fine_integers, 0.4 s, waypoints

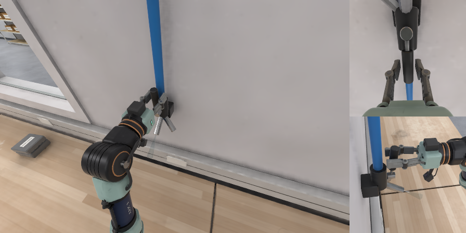R 595 191 1571, 100 -1 0, 1 100 0, 37. Base. Camera 278 25 1821, 69 22 -69, 31 -95 0
59507,19108,157113,79,15711,-105,3683,0,0,0

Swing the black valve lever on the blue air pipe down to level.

59470,19090,157107,24,15709,-52,0,32,0,0
